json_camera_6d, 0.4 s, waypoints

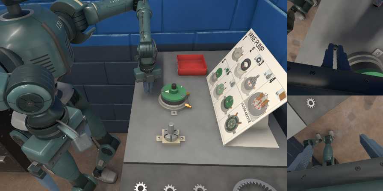R -158 147 440, 6 75 66, -37 63 -69, 110. L 21 -25 935, 5 75 65, 96 -21 17, 9. Base. Camera 636, -6 -75 -66
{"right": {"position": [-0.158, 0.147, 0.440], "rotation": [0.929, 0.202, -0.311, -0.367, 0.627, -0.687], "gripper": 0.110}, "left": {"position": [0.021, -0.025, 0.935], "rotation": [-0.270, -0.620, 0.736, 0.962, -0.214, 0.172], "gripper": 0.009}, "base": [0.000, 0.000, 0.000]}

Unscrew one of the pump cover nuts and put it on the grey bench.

{"right": {"position": [-0.158, 0.147, 0.440], "rotation": [0.928, 0.202, -0.311, -0.367, 0.627, -0.687], "gripper": 0.110}, "left": {"position": [0.019, -0.005, 0.953], "rotation": [-0.198, -0.634, 0.748, 0.979, -0.168, 0.117], "gripper": 0.000}, "base": [0.000, 0.000, 0.000]}
